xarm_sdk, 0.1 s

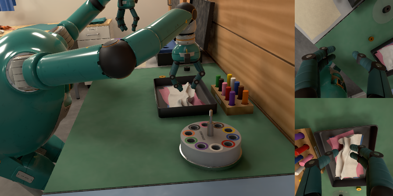R 589 -214 93, 2 0 -100, -99 14 -2, 27, tips 0 -22 144, 12 23 146, -12 23 146. L 426 245 232, 1 0 -100, 71 -71 0, 42, tips 0 30 146, 12 -29 147, -12 -29 146. Base. Camera 381 -1054 433, 8 91 -40, 99 -11 -7
right.set_servo_cartesian([589.3, -214.4, 93.3, -178.9, 0.2, -97.9])
right.set_gripper_position(184)
right.move_thumb(0.0, -21.9, 144.3)
right.move_index(11.5, 22.6, 145.8)
right.move_middle(-11.5, 22.6, 145.8)
left.set_servo_cartesian([426.2, 244.6, 231.9, 179.9, -0.5, 45.1])
left.set_gripper_position(282)
left.move_thumb(0.0, 30.0, 145.5)
left.move_index(11.5, -29.0, 146.7)
left.move_middle(-11.5, -29.0, 146.5)
base.move(0.0, 0.0, 0.0)

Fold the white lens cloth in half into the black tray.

right.set_servo_cartesian([574.5, -209.5, 85.9, -177.6, 0.3, -98.0])
right.set_gripper_position(151)
right.move_thumb(0.0, -20.4, 145.4)
right.move_index(11.5, 19.8, 146.5)
right.move_middle(-11.5, 19.8, 146.6)
left.set_servo_cartesian([426.1, 244.6, 232.4, 179.8, -0.5, 45.1])
left.set_gripper_position(283)
left.move_thumb(0.0, 30.2, 145.5)
left.move_index(11.5, -29.3, 146.7)
